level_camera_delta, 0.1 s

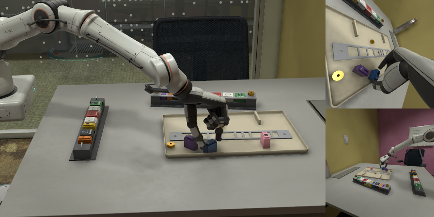R 138 689 1278, 22 94 -25, 75 0 66, 31, tips 21 30 176, 22 103 178, 9 61 105, -14 57 94, -30 55 85. Base. Camera 741, -1 41 91, 100 2 0

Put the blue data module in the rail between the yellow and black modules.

R500508500499501499499t500500500i500500500m500500500r500500500l500500500
